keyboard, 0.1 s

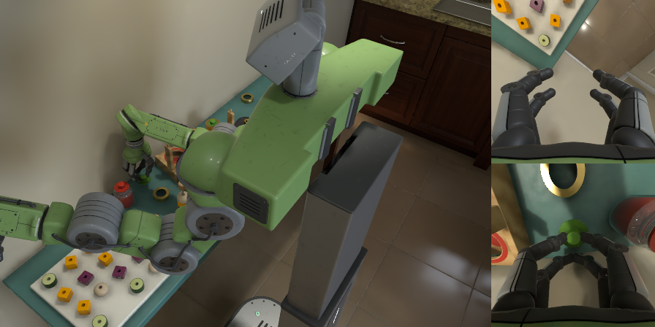R -345 1080 1033, -4 100 3, -69 -1 -72, 14, tips 19 -14 146, 18 16 146, -18 5 142, -18 -5 142. L -586 879 515, 0 100 0, 2 0 -100, 59, tips 18 37 146, 18 -38 146, -18 -37 146, -18 37 146. Base. Camera 1131, 2 70 71, 100 -3 0

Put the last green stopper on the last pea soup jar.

R> d5 r16 s13 q3 l1 x14 L> x1
